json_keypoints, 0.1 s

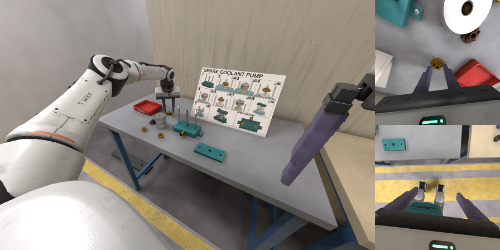R 318 -61 243, 0 0 -100, 0 -100 0, 128. L 614 593 30, 22 26 -94, -76 64 0, 38. Base. Camera 138 56 407, 64 52 -57, 63 -78 0
{"right": {"points": [317.8, -60.9, 362.8, 317.8, 13.1, 242.8, 317.8, -134.9, 242.7]}, "left": {"points": [588.3, 561.5, 142.4, 592.4, 611.4, 29.6, 636.6, 574.1, 29.5]}, "base": [0.0, 0.0, 0.000]}

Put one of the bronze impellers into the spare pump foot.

{"right": {"points": [318.0, -61.0, 362.4, 318.0, 13.0, 242.4, 318.0, -135.0, 242.3]}, "left": {"points": [588.3, 561.5, 139.4, 603.8, 601.8, 26.6, 625.2, 583.8, 26.6]}}
